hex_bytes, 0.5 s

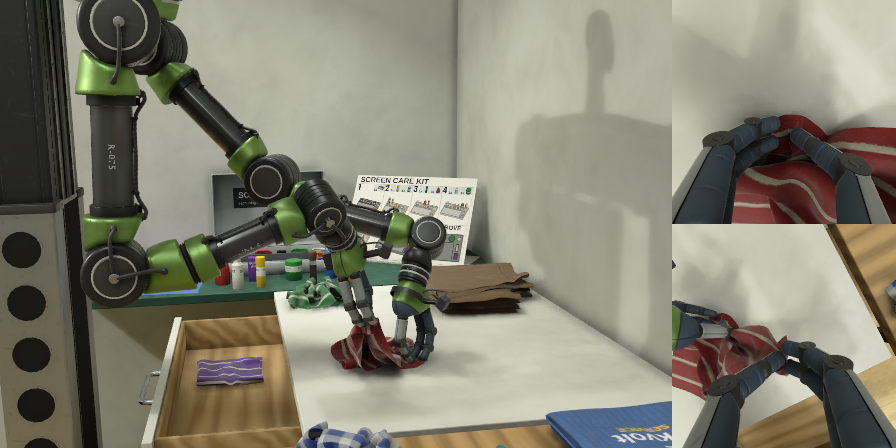R 48 391 1270, 27 96 -3, -28 4 -96, 0, tips 0 -8 145, 12 6 147, -12 5 146. L 148 509 1397, 7 100 -3, -68 3 -74, 11, tips 0 15 144, 12 -13 146, -12 -12 145. Base. Camera 1326, 0 17 99, 100 2 0

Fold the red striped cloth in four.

800800800800800800FEE8008008008008008008008008008007BD800800800800A5780082A7FC8008037FF80076C800800800800
